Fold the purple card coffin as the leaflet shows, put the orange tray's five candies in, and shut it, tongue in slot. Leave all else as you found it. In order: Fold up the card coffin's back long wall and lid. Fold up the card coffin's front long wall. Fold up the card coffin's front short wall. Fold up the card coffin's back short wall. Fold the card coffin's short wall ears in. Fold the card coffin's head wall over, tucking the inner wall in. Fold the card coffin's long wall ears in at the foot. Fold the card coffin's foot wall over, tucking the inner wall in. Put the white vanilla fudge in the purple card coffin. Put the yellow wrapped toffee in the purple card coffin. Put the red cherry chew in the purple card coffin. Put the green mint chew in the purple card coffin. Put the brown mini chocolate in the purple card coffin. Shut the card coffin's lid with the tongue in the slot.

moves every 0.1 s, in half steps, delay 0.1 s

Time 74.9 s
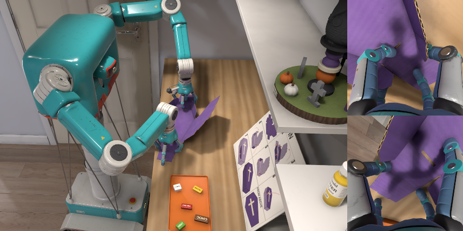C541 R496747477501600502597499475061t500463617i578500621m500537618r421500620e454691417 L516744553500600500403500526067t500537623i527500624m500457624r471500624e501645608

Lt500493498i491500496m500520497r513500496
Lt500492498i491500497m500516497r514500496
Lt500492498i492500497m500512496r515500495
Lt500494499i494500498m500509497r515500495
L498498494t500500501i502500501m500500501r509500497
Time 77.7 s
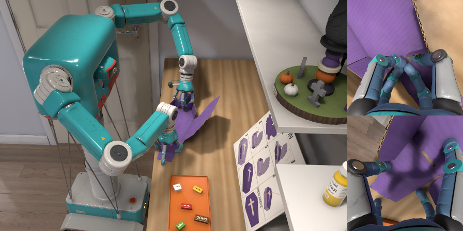C541 R496747477501600502597499475061t500463617i578500621m500537618r421500620e454691417 L514743546489590458403500526017t500518619i506500616m500488617r494500617e497655625

L496500493t500495499i496500498m500507498r505500498
Lt500495499i495500497m500508497r505500497
Lt500496498i494500496m500509495r506500496
Lt500496499i493500496m500510495r507500496
Lt500500501i497500498m500507497r503500498
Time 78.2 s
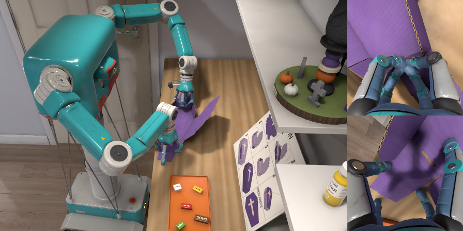C541 R496747477501600502597499475061t500463617i578500621m500537618r421500620e454691417 L514743545489590458403501526006t500511617i505500616m500492618r495500616e497656625

Lt500504503i501500501m500502500r499500501
Lt500506503i504500503m500499501r496500503
Lt500506503i506500503m500497501r494500503
Lt500506503i507500503m500496502r493500503
L496500498t500505502m500496502r494500502
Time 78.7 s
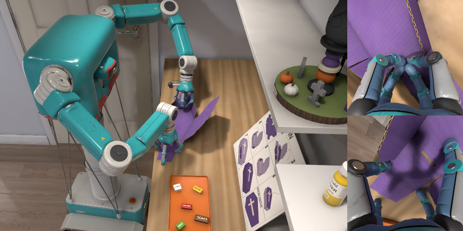C541 R496747477501600502597499475061t500463617i578500621m500537618r421500620e454691417 L514743545489590458404501526011t500514620i509500619m500490619r491500619e497656625

L497498505t500506502i507500502m500494502r493500502
L500496516t500507502i509500503m500491503r491500503
L506492529t500506502i510500503m500489503r490500503
L510484542t500505502m500491502r493500502
L513472555503500500500
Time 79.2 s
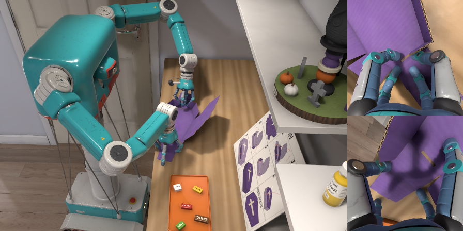C541 R496747477501600502597499475061t500463617i578500621m500537618r421500620e454692417 L515741550489590458403500526029t500522623i521500623m500480623r479500623e496655628

L516466561504500499500t500501500i502500500m500498500r498500500
L513468552504500499500
L510476536504500499500
L507486518503500500500
hold
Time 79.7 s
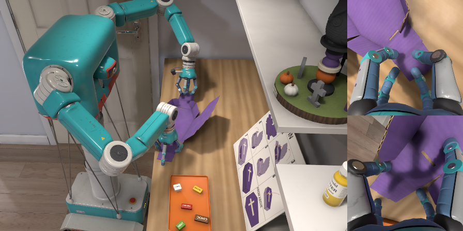C541 R496747477501600502597499475061t500463617i578500621m500537618r421500620e454692417 L518734562490591461403501526034t500524623i523500623m500476623r476500623e491650638

L500500500
hold
hold
Lt500504500i498500500m500495500r502500500
Lt500521501m500488501
L500498500t500527502m500483503
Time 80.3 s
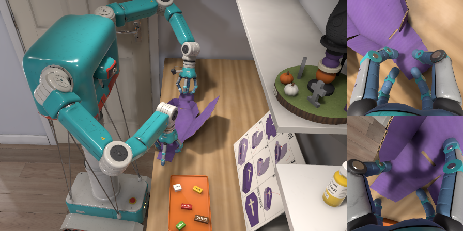C541 R496747477501600502597499475061t500463617i578500621m500537618r421500620e454692417 L518734563490591461403500526036t500525623i523500623m500476623r477500623e491650638

Lt500528500m500483502
Lt500528496m500482501
Lt500527493m500482499
Lt500524491m500482498
Lt500518493m500482497
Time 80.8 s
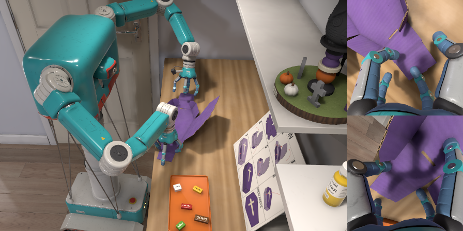C541 R496747477501600502597499475061t500463617i578500621m500537618r421500620e454692417 L518734563490591461403500526102t500567622i522500623m500451626r478500623e491650638

Lt500512495m500482496
Lt500508497m500483495
Lt500508496m500483493
Lt500508496m500483492
L500498503t500508495m500485492
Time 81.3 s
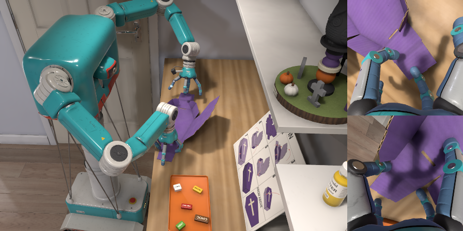C541 R496747477501600502597499475061t500463617i578500621m500537618r421500620e454692417 L518734563490591461403500526126t500588613i522500623m500425620r478500623e491650638

L506500519498500501500t500508494m500488493e494498511
L509506535496500501500t500508492m500491494e487504522
L510514542494498502500t500505495m500493496
L507520536494498502500t500503497m500495496
L504526520496500501500m500495496
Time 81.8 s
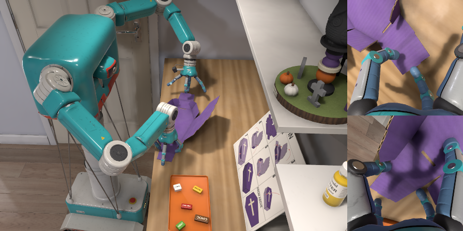C541 R496747477501600502597499475061t500463617i578500621m500537618r421500620e454691417 L519736569489590458403500525126t500600604i522500623m500407610r478500623e489651642

L501530504496500501500
L499526493497500500500t500499501
L498518486t500498502
L496508483t500497502
L496502483503500500500
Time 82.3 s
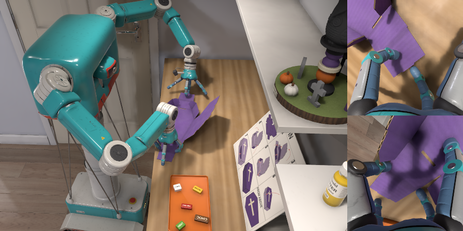C541 R496747477501600502597499475061t500463617i578500621m500537618r420500620e454691417 L520743570488589455403500525126t500601604i522500623m500404608r478500623e488657642

L494498481t500498501
L494498478504500499500
L495500476515500495500
L495502473526500493500e531468444
L496506477539500490500e537454423
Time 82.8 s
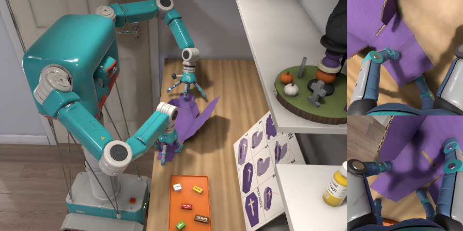C541 R496747477501600502597499475061t500463617i578500621m500537618r420500620e454691417 L518744565490591461403500525126t500598605i522500623m500404608r478500623e492655637

L495506485550500488500
L497504487556500486500
L497500487556500486500
L497494484553498485500i502500501
L497490481549498486500i503500502
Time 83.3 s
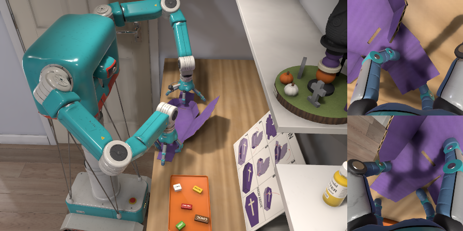C541 R496747477501600502597499475061t500463617i578500621m500537618r420500620e454691417 L517745561501600505403500526126t500598605i520500622m500404608r478500623e500645612

L495490476540500489500i505500503r502500500
L492492473530500492500i507500503r502500499e497504418
L492496475519500497500e496506440
L493498477507500499500e495502464
L493496480491500502500e500500500
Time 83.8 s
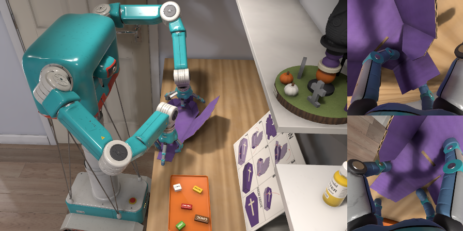C541 R496747477501600502597499475061t500463617i578500621m500537618r420500620e454691417 L516743557510592538403500526126t500598605i522500624m500404608r477500624e501644589

L496492483478500506500e503494534
L498490491461500510500i498500499r502500500e505492570
L499490496449500515500i496500498r503500500
L500488500444500514500r504500499
L500490500445500513500r506500499
